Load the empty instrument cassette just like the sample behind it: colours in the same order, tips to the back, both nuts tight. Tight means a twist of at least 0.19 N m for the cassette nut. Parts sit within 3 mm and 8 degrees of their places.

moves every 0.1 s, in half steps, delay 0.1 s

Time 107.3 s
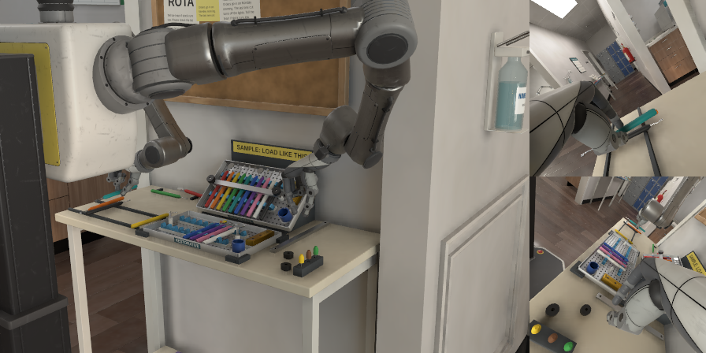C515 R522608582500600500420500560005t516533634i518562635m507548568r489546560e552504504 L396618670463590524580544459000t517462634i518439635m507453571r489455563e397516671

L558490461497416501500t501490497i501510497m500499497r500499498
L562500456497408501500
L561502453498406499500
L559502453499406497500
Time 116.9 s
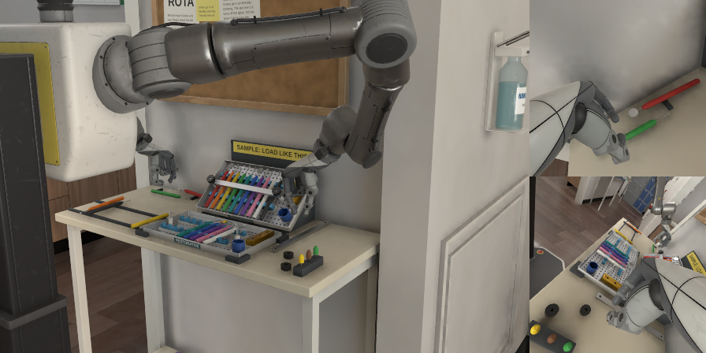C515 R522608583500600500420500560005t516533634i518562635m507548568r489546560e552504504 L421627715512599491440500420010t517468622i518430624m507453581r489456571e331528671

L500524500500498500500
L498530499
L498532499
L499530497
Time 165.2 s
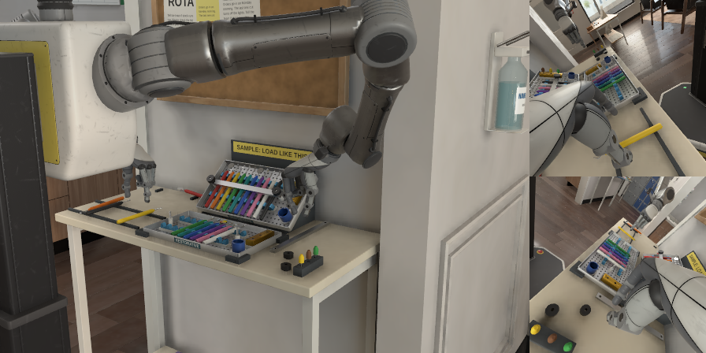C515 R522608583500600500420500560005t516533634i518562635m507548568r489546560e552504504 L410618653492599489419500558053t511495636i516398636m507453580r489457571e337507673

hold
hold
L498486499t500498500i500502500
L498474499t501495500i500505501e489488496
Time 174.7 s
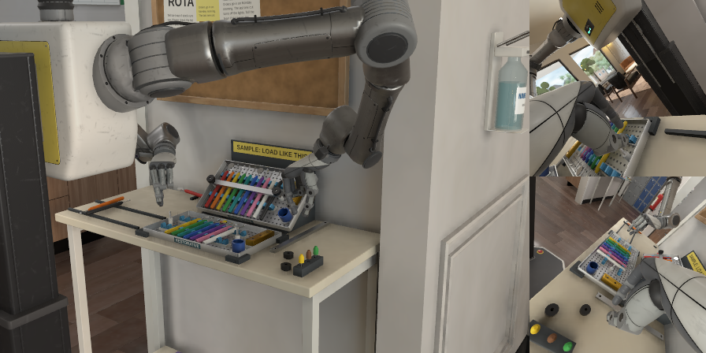C515 R522609583500600500420500560005t516533634i518562635m507548568r489546560e552504504 L428618640504589455497545589005t516465635i518438636m507451567r489453560e362529677

L442498543503594503500
L442498543503596503500
L441500541502594505500
L439498540502594505500
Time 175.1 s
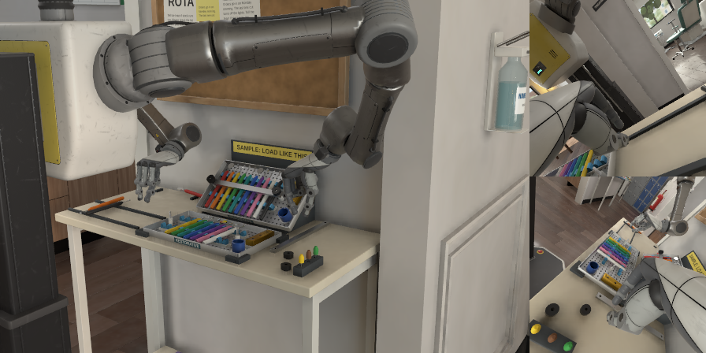C515 R522609582500600500420500560005t516533634i518562635m507548568r489546560e552504504 L415618649477590463552544574005t516465635i518438636m507451567r489453560e382526675

L440498538501594503500
L438498538501596503500e557464484
L438498538501594503500e552458484
L436496539501594503500e531464490
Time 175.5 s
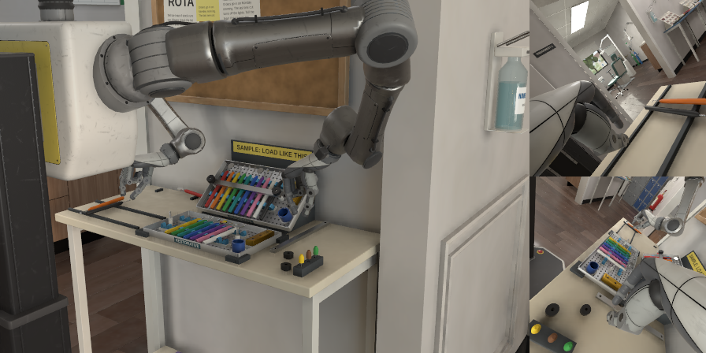C515 R522609582500600500420500560005t516533634i518562635m507548568r489546560e552504504 L401618660458590489588543520005t516465635i518438636m507451567r489453560e395518672

L436498539502594501500e508478496
L436502539502592501500e493488502
L441516535502582501500e490506503
L450530529502568501500e485524505
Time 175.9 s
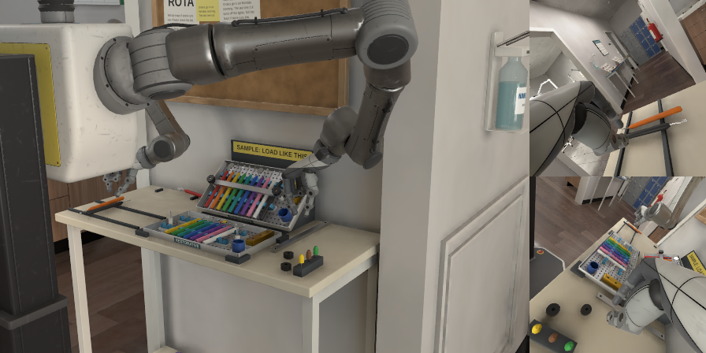C515 R522608582500600500420500560005t516533634i518562635m507548568r489546560e552505504 L389618668459590514585543470005t516465635i518438636m507451567r489453560e395514672

L464538517502546501500e485540507
L480530508502526501500e488534504
L492516504502512501500
L496506499
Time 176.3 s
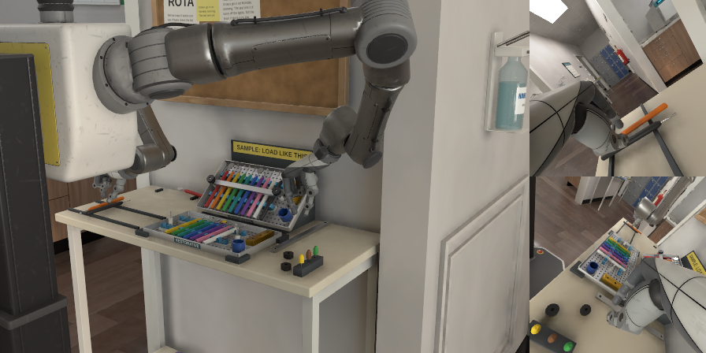C515 R522608582500600500420500560005t516533634i518562635m507548568r489546560e552504504 L384625672464590525573543447005t516465635i518438636m507451567r489453560e391519673

hold
hold
L496508501t500499500i499497500m500501509r500503508
L494518500t500501500i499494500
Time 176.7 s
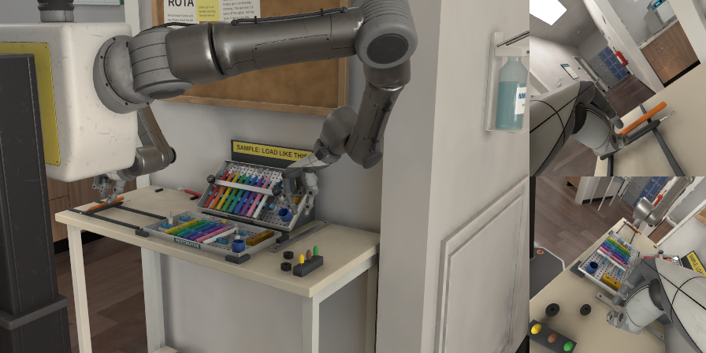C515 R522609582500600500420500560005t516533634i518562635m507548568r489546560e552504504 L384626672465590526572544447005t516465635i518438636m507452568r489453561e391520673

L494524500i499495500r500501507
L496526501r500501505
L496522499m499500502
L498514499m499500502
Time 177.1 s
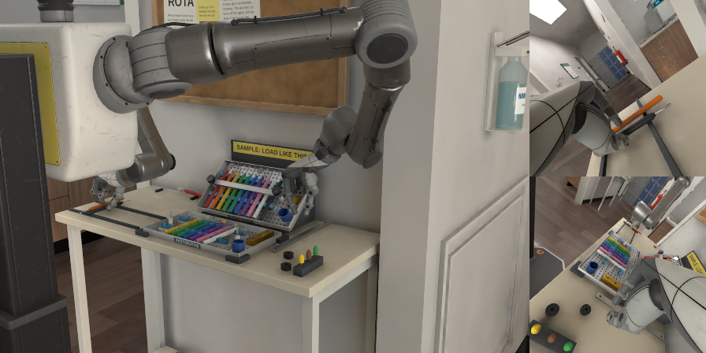C515 R522609582500600500420500560005t516533634i518562635m507548568r489546560e552504504 L383631672464590526572544447007t516466635i517432636m507453577r489457571e392525673

L498506499m500500502
Lm500500502
Lt500502500m500500502
Lt500503500
Lt500500501i500502500
Lt500497501i500506500
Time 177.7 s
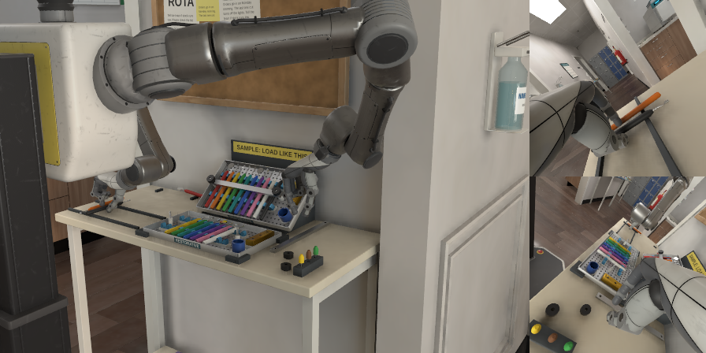C515 R522609582500600500420500560005t516533634i518562635m507548568r489546560e552504504 L383632672465590526573544447006t516465634i517432636m507453580r489457571e392525673

hold
Lt501495500i501506500
Lt500498499i500503499
Lt500494498i501507498m500500499r500500499
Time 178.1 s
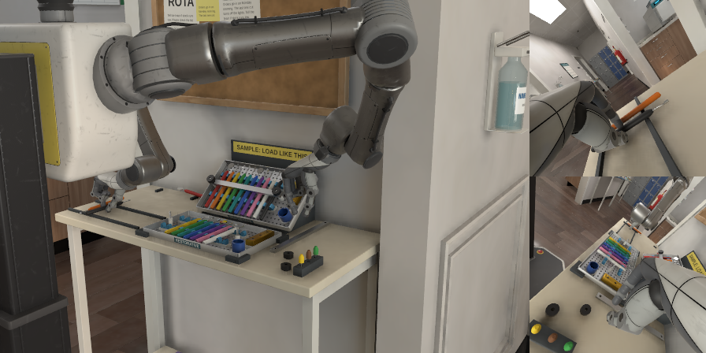C515 R522609582500600500420500560005t516533634i518562635m507548568r489546560e552504504 L383632672465590526572544447001t516462635i517437636m507453580r489457571e392525673

Lt501490497i502511496m500500496r500500497
Lt501488496i502512496
L498498499t501489496m500500497r500500497
L498490499t501488496i502512496m500500497r500500497
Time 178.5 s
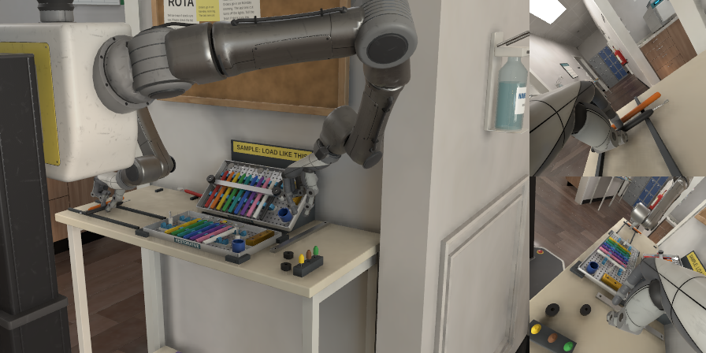C515 R522609582500600500420500560005t516533634i518562635m507548568r489546560e552504504 L383632672465590526572544447000t517461634i517438636m507452576r489457568e392525673

L498478499t501489497m500500497r500500497
L501470496t501489497m500500497r500500497
L510468491t501488496m500500497r500499497
L529480476t501488496m500500497r500499497
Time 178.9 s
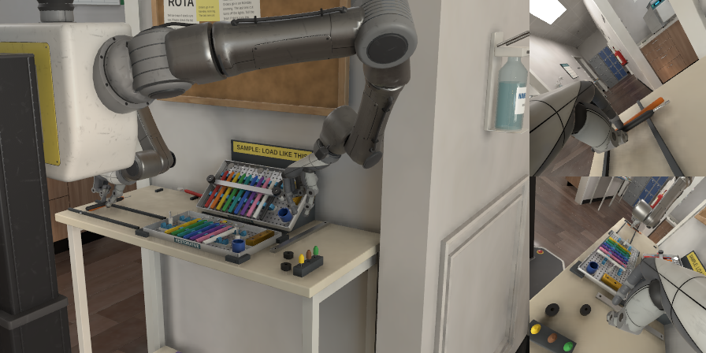C515 R522608582500600500420500560005t516533634i518562635m507548568r489546560e552504504 L384628672465590526572544447000t517461634i517438636m507452573r490457565e392522673

L554492460500498500500
L579498443t501488496m500500497r500499498
L591500432500498500500
L590500432
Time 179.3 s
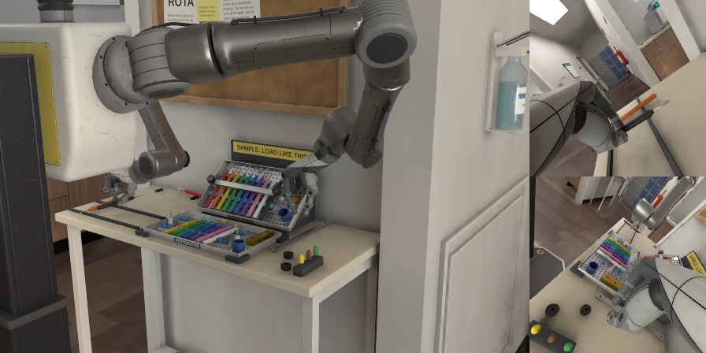C515 R522608582500600500420500560005t516533634i518562635m507548568r489546560e552504504 L396626663464590526573544447000t517461634i517438636m507452570r489455562e399523670

L576502442500498500500t501488496m500499498r499499499
L547506463
L522512480
L505510493
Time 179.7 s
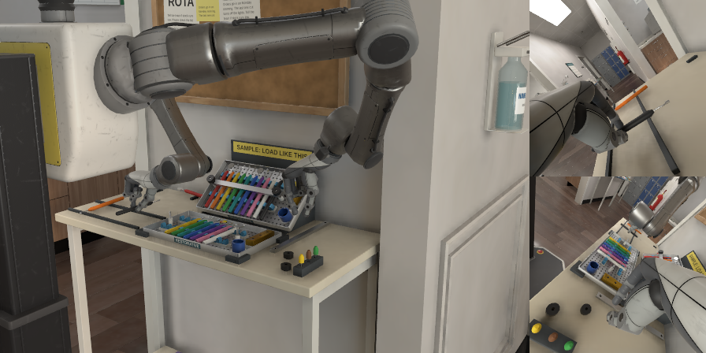C515 R522609582500600500420500560005t516533634i518562635m507548568r489546560e552504504 L411627652463590525573544448000t517461634i517438636m507451568r489454561e413529663

hold
hold
hold
L498500499
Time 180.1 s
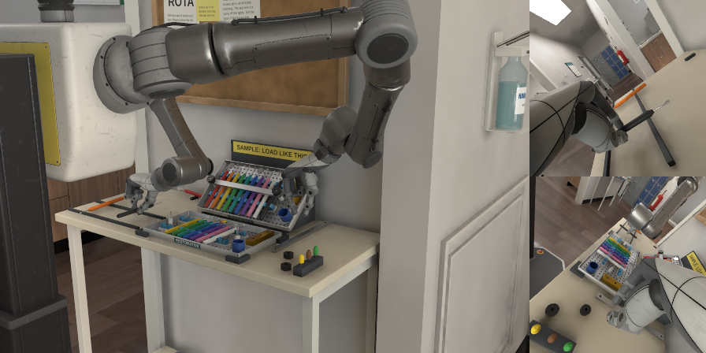C515 R522609582500600500420500560005t516533634i518562635m507548568r489546560e552504504 L411628652464590525573544448000t517461634i517438636m507451568r488454561e413530663

L498504499
L498506499
L498508499501500498500
L498512499
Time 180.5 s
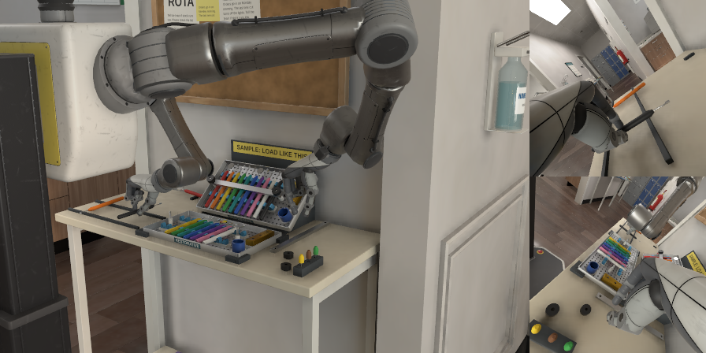C515 R522609582500600500420500560005t516533634i518562635m507548568r489546560e552504504 L411629652464590525573544448000t517461634i517438636m507451568r488454561e413531663

L498514499
L496512499
L496508499
hold
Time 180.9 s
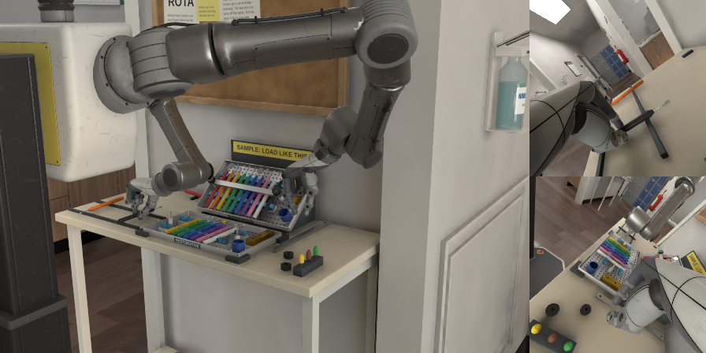C515 R522609582500600500420500560005t516533634i518562635m507548568r489546560e552504504 L411631652464590525574544448000t517461634i517438636m507451568r488454561e413533662

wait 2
Lt501494498i501506498
Lt500501500i500501500
Li500499500
hold
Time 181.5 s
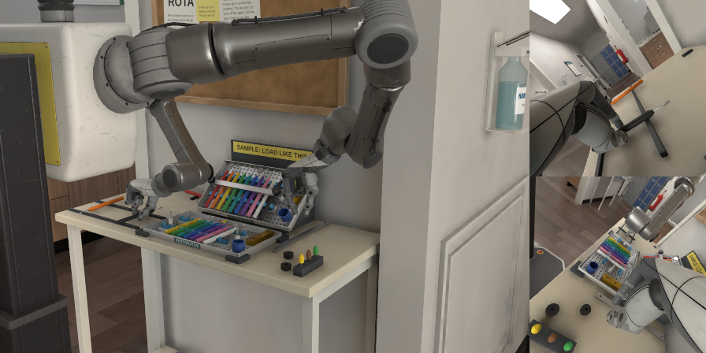C515 R522609582500600500420500560005t516533634i518562635m507548568r489546560e552504504 L411632652464590525574544448001t516462634i517438636m507451568r488454561e413533662

Lt500500499i500499500
Lt500501500i500499500
Lt499504500i499496500
Lt499503500
Lm500500502r500501503
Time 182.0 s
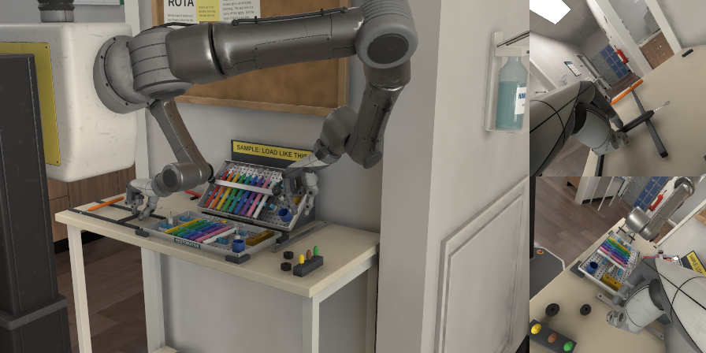C515 R522609582500600500420500560005t516533634i518562635m507548568r489546560e552504504 L411632652465590525574544448004t516464634i517436636m507451568r488454561e413533662

Lr500502505
L498496499
L501490498m500500502
L499470497m500502507r501500503
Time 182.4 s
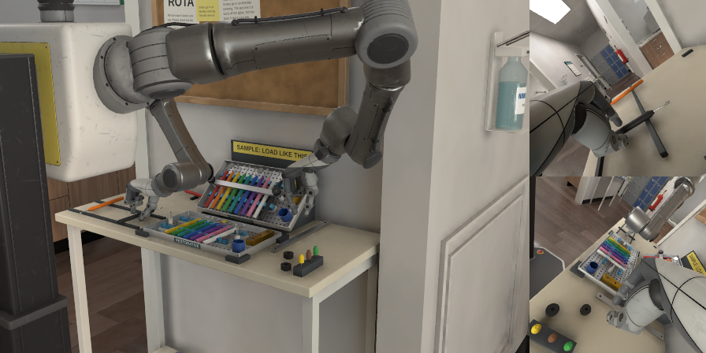C515 R522609582500600500420500560005t516533634i518562635m507548568r489546560e552504504 L411632652464590525574544448008t516466634i516432636m507451569r489456565e413533662

L495442502m500501505r501500504
L483412513r500500504
L469392529m500501504r500500503
L449392550502502501500
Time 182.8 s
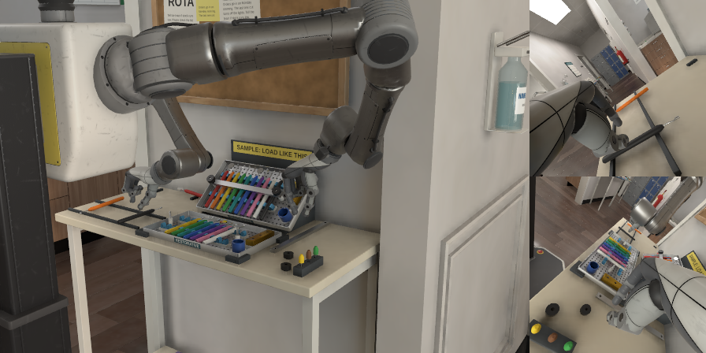C515 R522609582500600500420500560005t516533634i518562635m507548568r489546560e552504504 L410621653465590526574543448007t516466634i516432636m507452575r489456569e411524665

L429410569m500501504
L416436583503500499500e408416527
L409464589503500499500m500499502
L416486583504502499500
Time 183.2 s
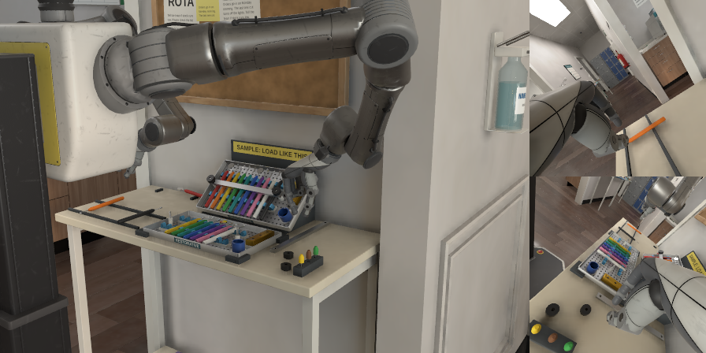C515 R522608582500600500420500560005t516533634i518562635m507548568r489546560e552504504 L398602666466590527574543448007t516466634i516432636m507454579r489456571e395503671

L426498572
L447506554
L468516531
L483516513
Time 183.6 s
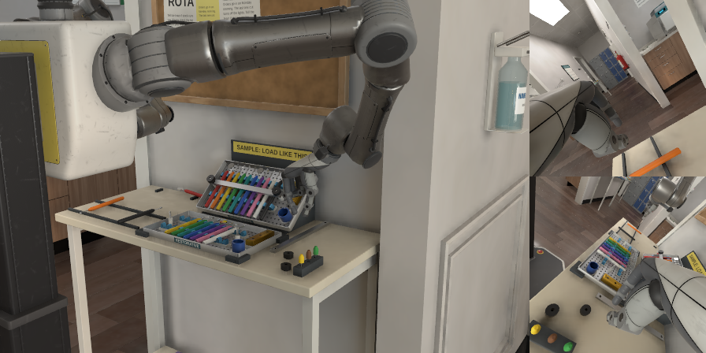C515 R522608582500600500420500560005t516533634i518562635m507548568r489546560e552504504 L383601681467590528574543448007t516466634i516432636m507453580r489456571e379497674

hold
L498500499
hold
hold
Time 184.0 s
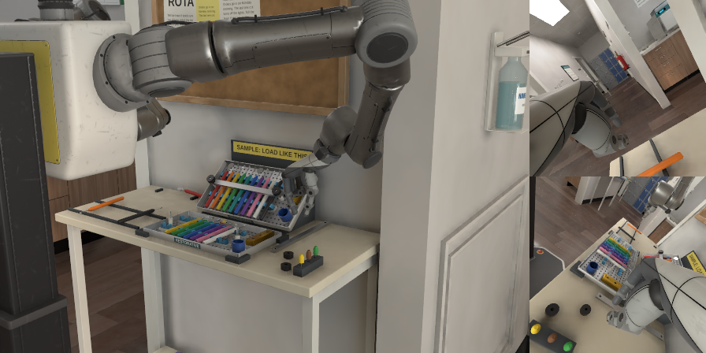C515 R522609582500600500420500560005t516533634i518562635m507548568r489546560e552504504 L382603683467590528573544448007t516466634i516432636m507453580r489456571e378499675

L498504499t500501500
L498514499
L498544499
L498574499
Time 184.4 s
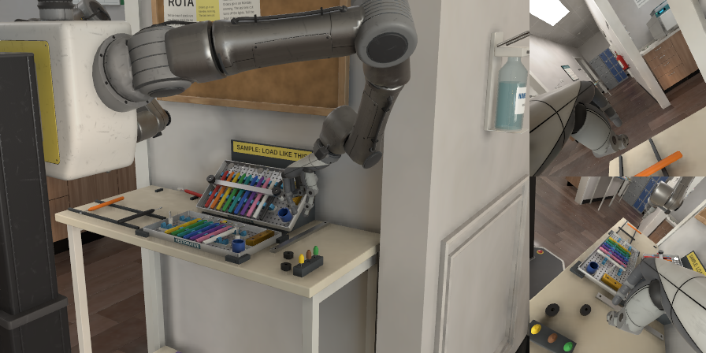C515 R522608582500600500420500560005t516533634i518562635m507548568r489546560e552504504 L382605683467590529573544448008t516467634i516432636m507453580r489456571e380502675

L498590499
L498588499
L496562499
L497534497
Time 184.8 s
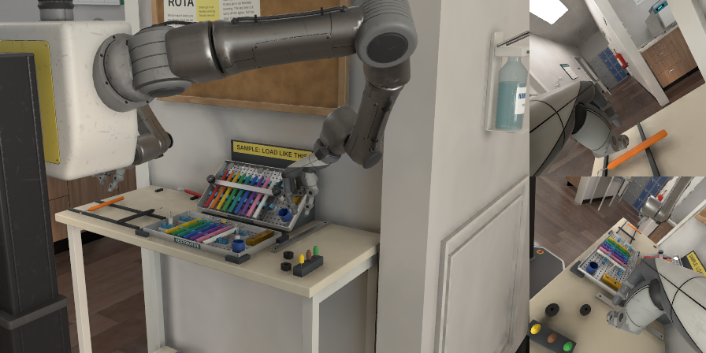C515 R522609583500600500420500560005t516533634i518562635m507548568r489546560e552504504 L382621683466590528573544448008t516467634i516432636m507453580r489456571e384515675

hold
L499502497
hold
hold
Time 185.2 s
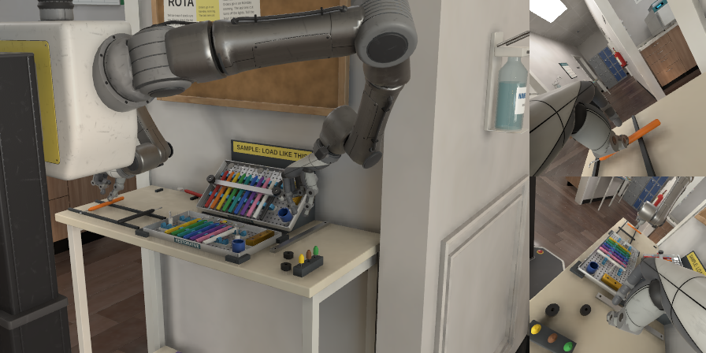C515 R522608582500600500420500560005t516533634i518562635m507548568r489546560e552504504 L382626683466590529573544448008t516467634i516432636m507453580r489456571e384519675

L496506499
L496516499
L496524499
L497524501e498528499
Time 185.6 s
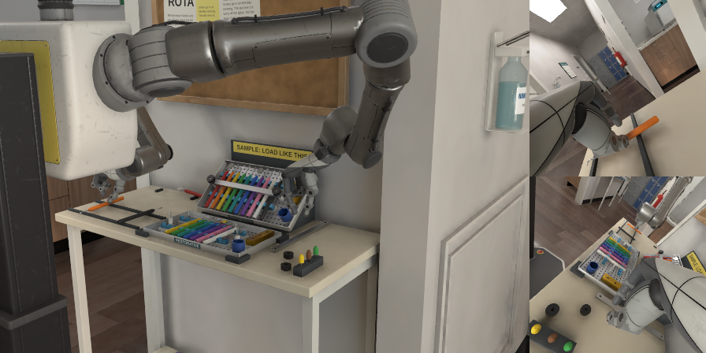C515 R522609582500600500420500560005t516533634i518562635m507548568r489546560e552504504 L381628683466590528573544448008t516467634i516432636m507453580r489456571e385520675

L498520499e489530500
L496514499e489524500
Le491510501
hold
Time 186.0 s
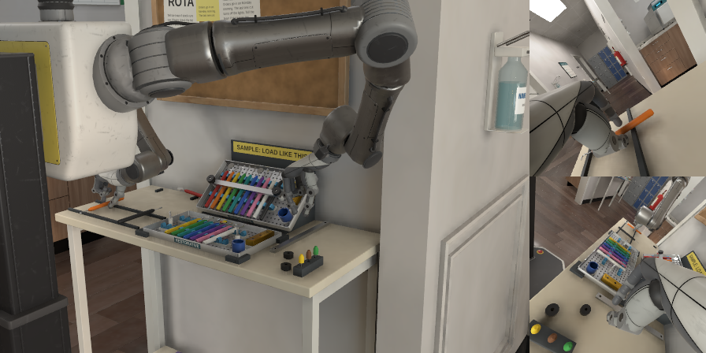C515 R522608582500600500420500560005t516533634i518562635m507548568r489546560e552504504 L381632683466590528573544448006t516465634i516432636m507453580r489456571e383525675

hold
hold
Lt500499501i501505500
Lt500498501i501507500
Lt500498501i501507500
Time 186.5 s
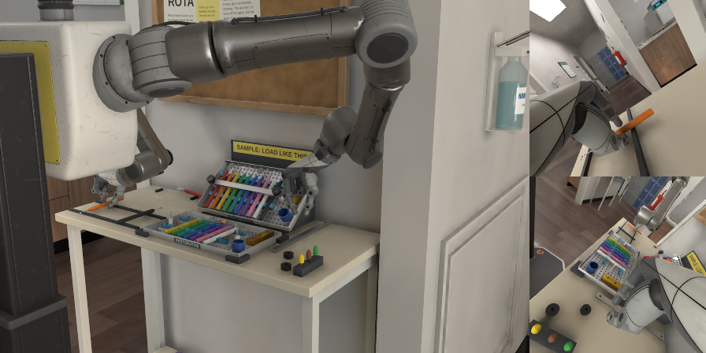C515 R522609582500600500420500560005t516533634i518562635m507548568r489546560e552504504 L381632683467590528573544448003t516463634i517436636m507453580r489456571e382526675

Lt501496500i501507499
Lt500498499i501505498
Lt500494498i501509497m500500498r500500499
Lt501490496i502512495m500500496r500500497
Lt501489497i502513496
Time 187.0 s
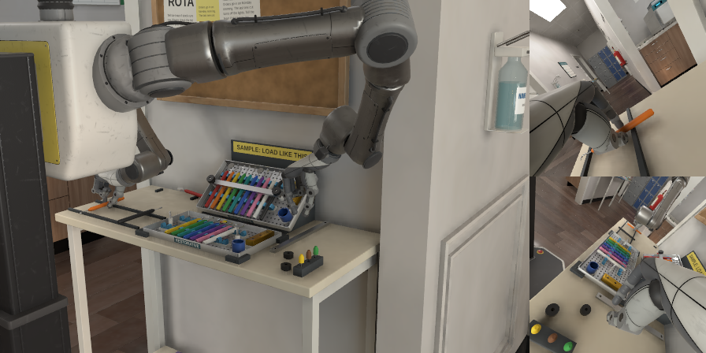C515 R522609582500600500420500560005t516533634i518562635m507548568r489546560e552504504 L381632683467590529573544448000t516462634i517439636m507453579r489456570e382526675

L498496499t501490497m500500497r500500497
L498486499t501490497i502512496m500500497r500500497
L498466499500498500500t501489497m500500497r500500497
L501438496500496500500t501489497m500500497r500500497
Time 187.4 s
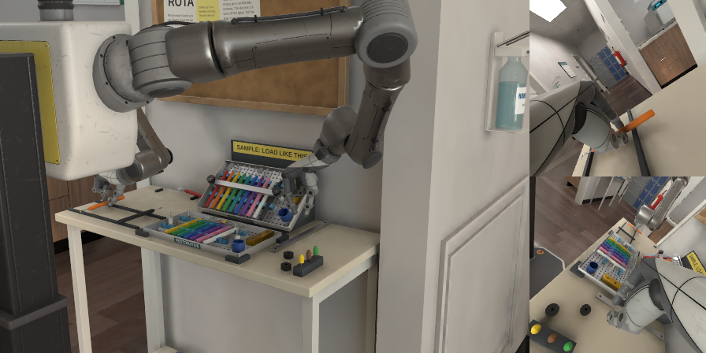C515 R522609583500600500420500560005t516533634i518562635m507548568r489546560e552504504 L381629683466590528574544448000t516462634i518440636m507453574r489456566e382523676

L510428491500484500500t501489496m500500497r500499497
L522436480500466500500t501488496m500500497r500499497
L535456472500444500500
L551480463500426500500t501488496i501510496m500500497r500499498
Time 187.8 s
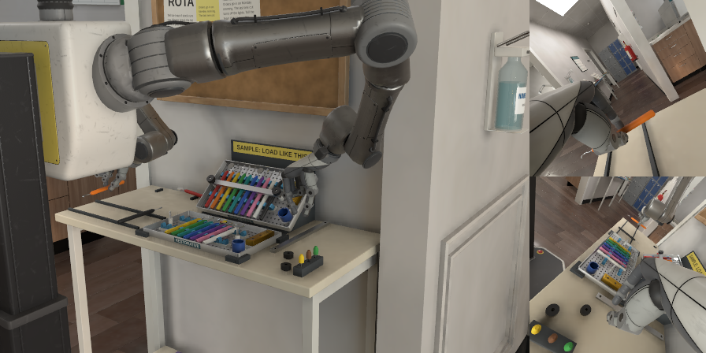C515 R522608582500600500420500560005t516533634i518562635m507548568r489546560e552504504 L384617680463590523581544461000t516462634i518440636m507453571r489455562e380516676

L558496457497414501500t501489496m500499497
L556502454497410501500t501489496i502510496r500499499e530542493
L556502454498408499500e519534494
L558500455499408497500e503540497
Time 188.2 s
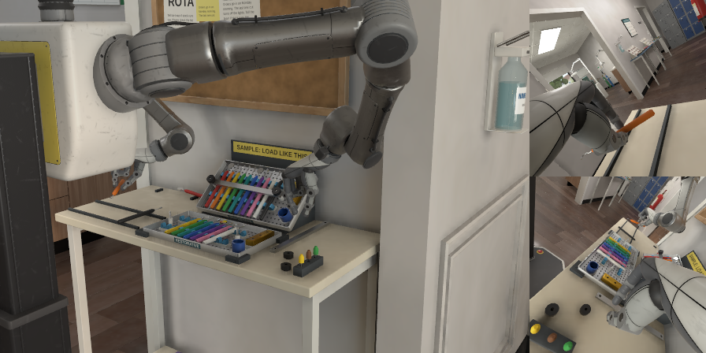C515 R522609583500600500420500560005t516533634i518562635m507548568r489546560e552504504 L396616670455589497588545514000t516462634i518440635m507452568r489454561e384522675

L555500451497410497500
L553502453497410497500
L551502452499408497500
L551500452499408497500
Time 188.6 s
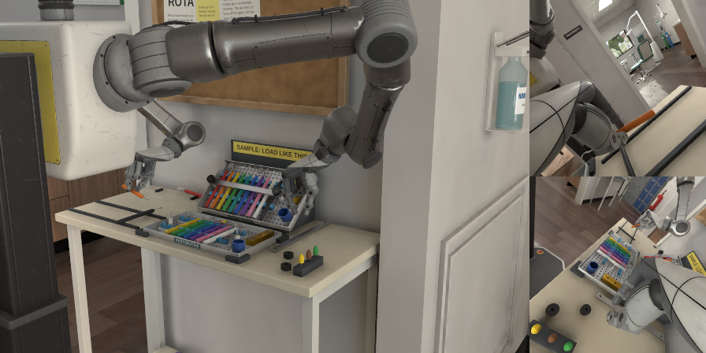C515 R522609582500600500420500560005t516533634i518562635m507548568r489546560e552504504 L408616659467590471564544564000t516462634i518440635m507452568r489454561e381529675

L549500450499408497500
L549500450497408497500
L550500448498406495500
L550500448499406496500
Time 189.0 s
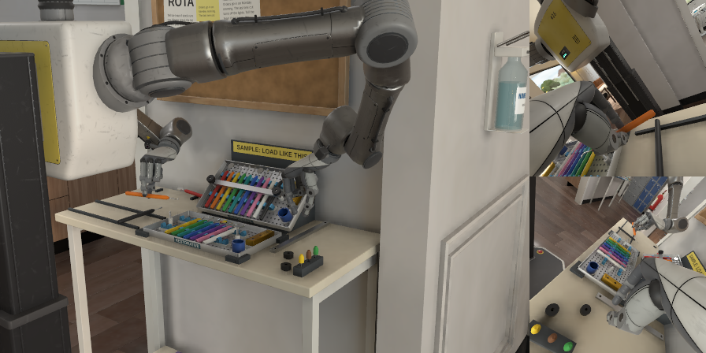C515 R522608582500600500420500560005t516533634i518562635m507548568r489546560e552504504 L422616647494590457506543590000t516462634i518440635m507452568r489454561e362535676

L550500448499406496500
L551498446499406496500
L549500445499410496500
L546506446499414496500
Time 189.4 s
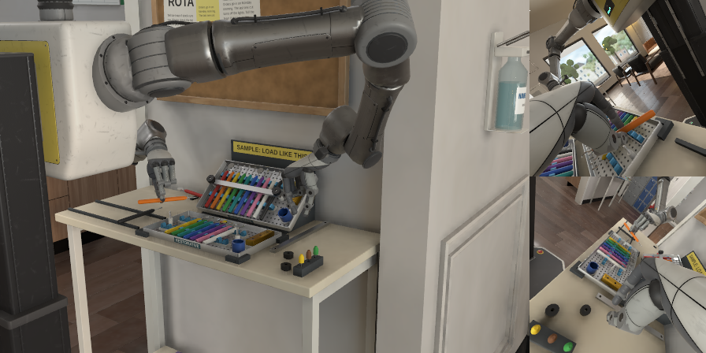C515 R522608582500600500420500560005t516533634i518562635m507548568r489546560e552504504 L433616638519590462457543580000t516462634i518440635m507452568r489454561e345537674

L537520456499428496500
L525544471501450496500
L514552484501470496500
L505544491
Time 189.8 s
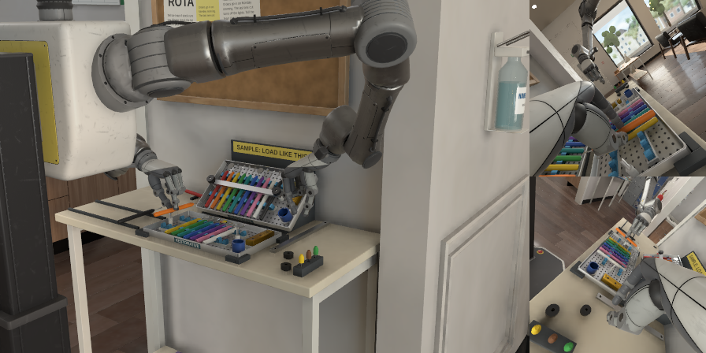C515 R522608582500600500420500560005t516533634i518562635m507548568r489546560e552504504 L441622630534590473428543555000t516462634i518440635m507452568r489454561e332546669

L499526496
L499510497501498498500
hold
hold
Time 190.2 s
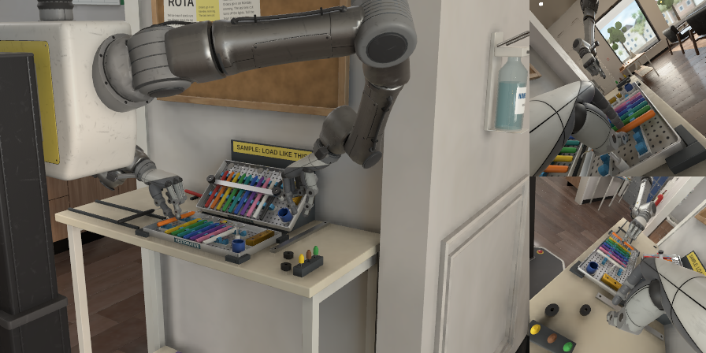C515 R522609583500600500420500560005t516533634i518562635m507548568r489546560e552504504 L441627630536590475427544552000t516462634i518440635m507452568r489454561e331553666

hold
L499502497500498500500
L501504498500496500500
L501506496
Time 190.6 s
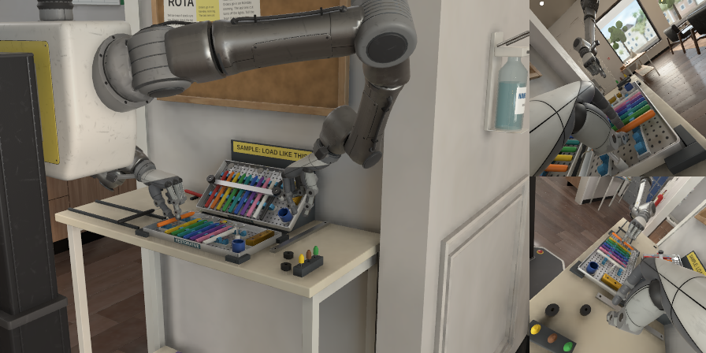C515 R522608583500600500420500560005t516533634i518562635m507548568r489546560e552504504 L441627630536590475426544551000t516462634i518440635m507452568r489454561e330553665

L501506498503496499500
L499510497
L499514497
L498512499
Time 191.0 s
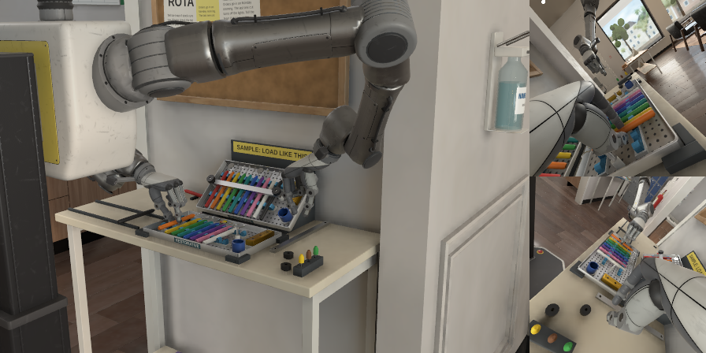C515 R522608582500600500420500560005t516533634i518562635m507548568r489546560e552504504 L442629630537590477425544550000t516462634i518440635m507452568r489454561e330555664

L498508499
hold
hold
hold
